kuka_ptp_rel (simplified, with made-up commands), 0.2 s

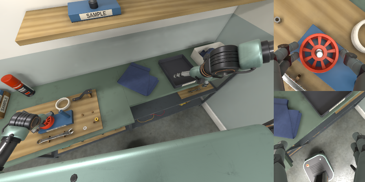R joints -20 126 141 -117 47 14, 418 -339 1127, 40 -12 -91, -43 -90 -7, 126, tips 0 -75 146, 12 74 147, -12 74 147. L joints -17 48 103 22 -68 152, 422 518 888, 32 32 -89, 72 -70 0, 83, tips 0 51 146, 12 -49 147, -12 -49 147. Torso joints 827. Base. Camera 121 -12 1574, 52 -9 -85, -17 -99 0

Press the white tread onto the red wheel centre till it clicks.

L: PTP_REL {A1 -0.68, A2 3.58, A3 2.88, A4 2.46, A5 -1.68, A6 2.42}
L: GRIP(101.7)
L: SET_thumb({thumb_x 0.0, thumb_y 7.0, thumb_z 0.0})
L: SET_index({index_x 0.0, index_y -7.0, index_z 0.0})
L: SET_middle({middle_x 0.0, middle_y -7.0, middle_z 0.0})
